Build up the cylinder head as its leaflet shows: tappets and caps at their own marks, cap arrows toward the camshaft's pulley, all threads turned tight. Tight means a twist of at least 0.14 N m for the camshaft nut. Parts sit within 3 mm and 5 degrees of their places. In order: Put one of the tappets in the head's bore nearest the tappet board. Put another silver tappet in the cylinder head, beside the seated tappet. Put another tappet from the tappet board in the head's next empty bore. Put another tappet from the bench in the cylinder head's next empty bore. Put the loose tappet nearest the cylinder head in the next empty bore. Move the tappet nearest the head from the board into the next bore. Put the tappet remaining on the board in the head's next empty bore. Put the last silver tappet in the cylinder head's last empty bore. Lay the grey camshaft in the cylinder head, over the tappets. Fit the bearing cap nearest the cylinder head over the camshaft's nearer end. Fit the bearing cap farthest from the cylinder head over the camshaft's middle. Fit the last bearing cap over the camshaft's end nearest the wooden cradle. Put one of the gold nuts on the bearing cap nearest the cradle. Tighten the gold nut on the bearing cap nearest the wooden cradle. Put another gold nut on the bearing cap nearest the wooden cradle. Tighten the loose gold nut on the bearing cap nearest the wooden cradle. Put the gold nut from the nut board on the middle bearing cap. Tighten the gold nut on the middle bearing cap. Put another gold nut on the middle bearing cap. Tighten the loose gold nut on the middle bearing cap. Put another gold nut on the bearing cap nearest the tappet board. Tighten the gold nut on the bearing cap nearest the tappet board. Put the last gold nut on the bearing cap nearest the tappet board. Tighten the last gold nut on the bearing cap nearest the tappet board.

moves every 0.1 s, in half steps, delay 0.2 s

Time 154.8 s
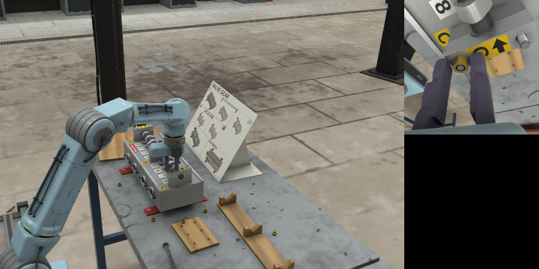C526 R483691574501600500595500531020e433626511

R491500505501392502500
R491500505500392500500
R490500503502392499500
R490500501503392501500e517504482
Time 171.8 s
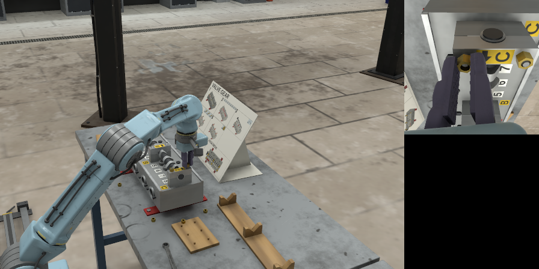C526 R492689578500600500420500440012e452637507

R500500506499598498500
R500500506499604498500
R502500506499602498500
R504500507497604499500
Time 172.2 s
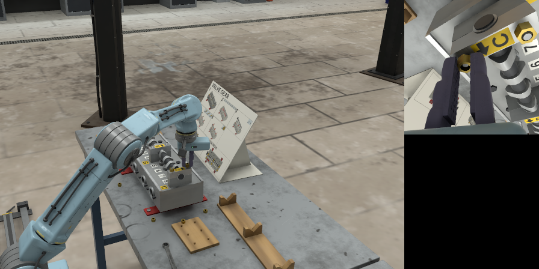C526 R491689579500600500400500496012e450636509

R504500505497602499500e494502514
R506500505499604498500
R508500504499602498500
R508500504499604498500
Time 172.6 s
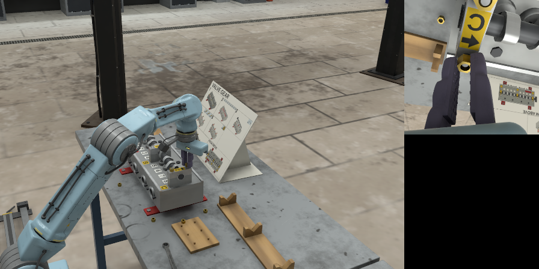C526 R492689580500600500427500568012e447635512

R509500501499610498500
R508500500497608499500
R508500500497608499500
R508500498499608498500
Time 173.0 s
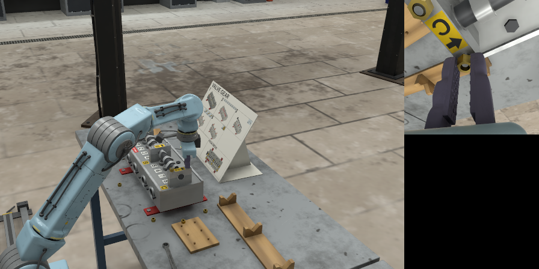C526 R493689580500600500497500600012e445635515

R507500496499606498500e494498506
R507500496499606498500
R506500494500608500500
R506500492497608499500
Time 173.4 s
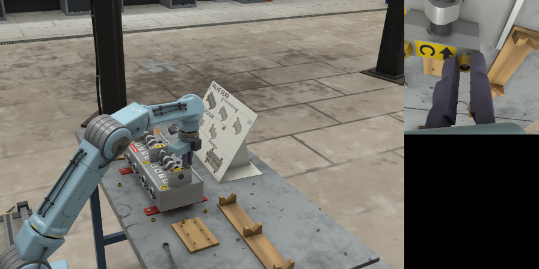C526 R494690580500600500571500571012e442635518

R504500492497608499500
R502500493499606498500
R502500493499608498500
R500500492499606498500
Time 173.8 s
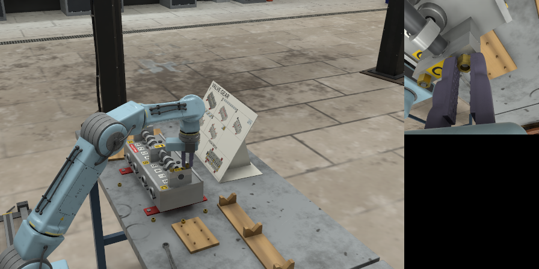C526 R494690579500600500600500497012e439634520

R500500494499602498500
R498500494497578499500e491498505
R501500496499548498500
R501500497500524500500
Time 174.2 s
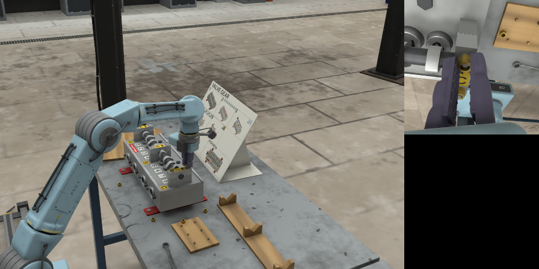C526 R494690578500600500570500428012e435633523

hold
hold
R501500497500500500510
R501500497500500500508
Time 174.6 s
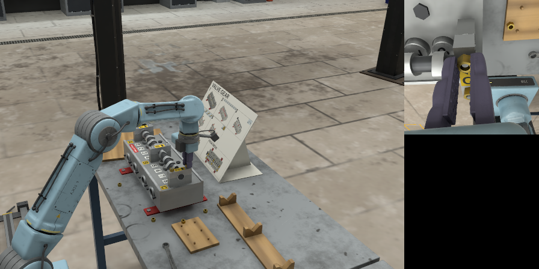C526 R494690578500600500557500418012e435633523

hold
hold
R500500500500494500500
R504500499500480500500
